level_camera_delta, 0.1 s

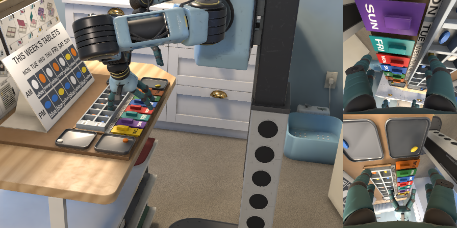R -82 602 1663, 4 89 -46, 97 -14 -19, 112, tips 18 -66 131, 19 66 131, -19 66 131, -19 -66 131. L -105 660 1447, 19 89 41, -98 14 16, 112, tips 18 66 131, 19 -66 131, -19 -66 131, -19 66 131. Base. Camera 1492, 2 43 90, 100 -3 0

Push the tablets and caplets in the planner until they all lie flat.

R500500500500500500500t500501501i500500500 L501499481500525499500t501500500i500500500m500500500r500500500 B500500500
